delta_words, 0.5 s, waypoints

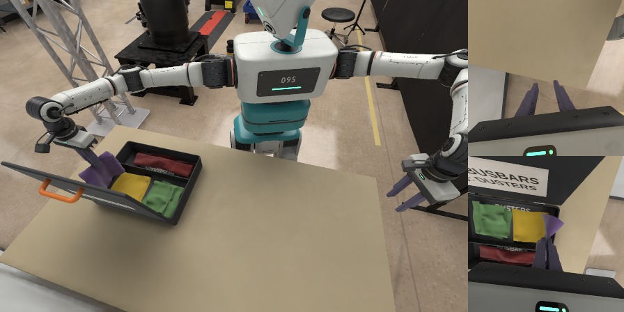R -520 620 446, -1 100 1, -96 -1 27, 4. L 507 628 292, 0 100 0, -11 0 99, 40. Base. Camera 780, -2 79 61, 100 2 0

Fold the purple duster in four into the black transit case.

R right 2 down 14 near 1 tipaway 0 close 4 B500500500
